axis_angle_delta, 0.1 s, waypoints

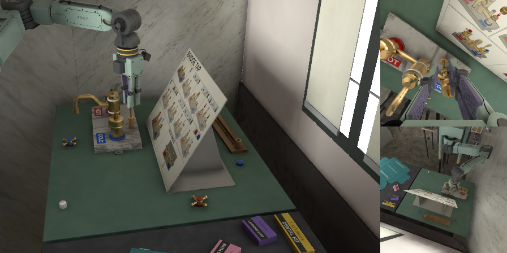R 635 149 886, 0 0 -100, 55 -83 0, 22. Base. Camera 503 -1125 1456, 22 86 -46, 97 -24 2

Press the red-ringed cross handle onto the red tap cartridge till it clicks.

position: 0.0 -0.1 2.1; rotation: -0.68 0.73 -0.03 0.2
base: 0.0 0.0 0.0
